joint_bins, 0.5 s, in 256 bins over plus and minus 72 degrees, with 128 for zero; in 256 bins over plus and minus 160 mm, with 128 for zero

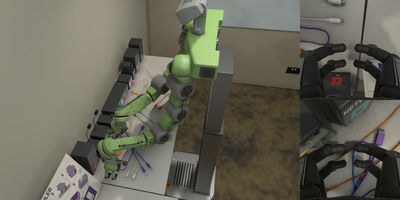R joints -51 24 36 22 130 96 -30, 487 162 878, 28 -20 -94, -57 -82 0, 15, tips 19 -15 130, 18 15 130, -18 15 131, -18 -15 130. L joints 41 5 20 86 123 144 -7, 398 471 923, 0 -1 -100, -1 100 -1, 14, tips 18 15 131, 18 -15 130, -18 -15 131, -18 15 131. Torso joints 820. Base. Camera -36 1173 2249, 20 -69 -70, -97 -24 -4

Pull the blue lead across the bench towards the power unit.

128 127 128 128 128 128 128 30 128 128 128 128 128 128 128 128 128 128 128 128 128 128 128 128 128 128 128 30 128 128 128 128 128 128 128 128 128 128 128 128 128 128 128 128
